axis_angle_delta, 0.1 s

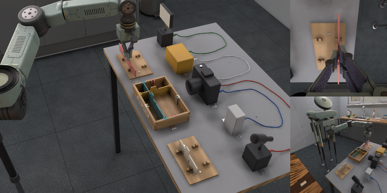R 697 314 80, -1 0 -100, -99 -14 1, 3. Camera 453 -882 1029, 19 69 -70, 97 -25 2

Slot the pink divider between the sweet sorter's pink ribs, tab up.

position: 0.0 0.0 2.8; rotation: -0.04 -0.06 1.00 0.2; gripper: 0.0
